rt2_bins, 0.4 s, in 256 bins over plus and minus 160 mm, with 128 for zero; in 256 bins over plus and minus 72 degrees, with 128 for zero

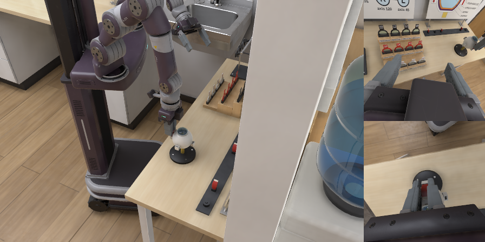R 305 -350 113, -3 0 -100, 36 93 -1, 17. L 382 52 244, 53 -65 -54, -73 -68 11, 94. Base. Camera 455 -1317 1062, -8 73 -68, 99 10 -1

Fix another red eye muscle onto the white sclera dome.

0 128 128 129 128 128 128 179 128 128 128 128 128 128 0 128 128 128
